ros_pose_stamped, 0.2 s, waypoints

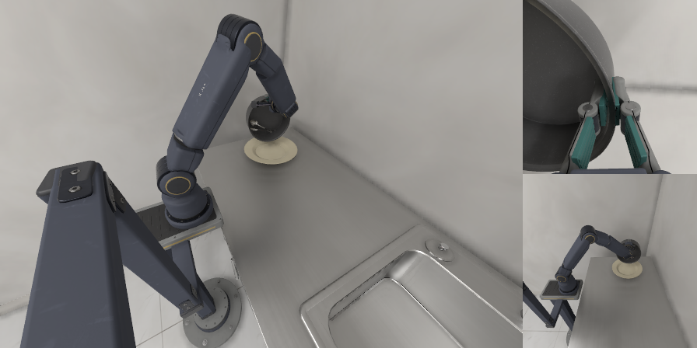R 549 329 250, 18 97 -15, 2 14 99, 5. Camera 149 -385 505, 35 67 -65, 89 -46 0
pose: {position: {x: 0.5493, y: 0.3285, z: 0.2496}, orientation: {x: 0.067, y: 0.754, z: 0.651, w: 0.059}}
gripper: {position: 0.0048}

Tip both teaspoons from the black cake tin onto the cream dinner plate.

pose: {position: {x: 0.5446, y: 0.3008, z: 0.2442}, orientation: {x: 0.061, y: 0.703, z: 0.706, w: 0.063}}
gripper: {position: 0.0000}
